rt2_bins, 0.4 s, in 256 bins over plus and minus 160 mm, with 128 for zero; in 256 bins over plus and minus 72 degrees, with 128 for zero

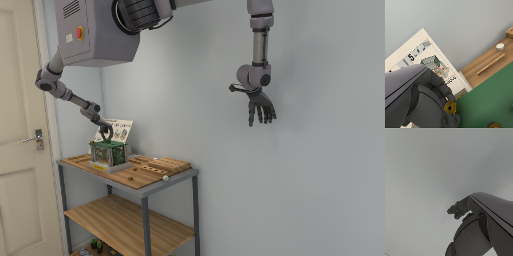R 487 -386 319, 0 0 -100, 100 0 0, 96, tips 15 -12 123, 26 105 124, 5 106 125, -16 106 122, -40 102 103. L 338 617 178, 0 0 -100, -100 -2 0, 19, tips 15 -31 124, 22 -65 125, 5 -64 125, -12 -43 56, -28 -40 51. Base. Camera -472 -865 453, 74 66 -14, 66 -75 -4

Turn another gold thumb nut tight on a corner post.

0 128 128 128 128 128 128 0 128 128 128 128 128 128 128 128 128 128 128 128 128 128 128 128 128 128 128 128 78 246 128 127 128 127 129 128 128 128 128 128 128 128 128 128 128 128 128 128
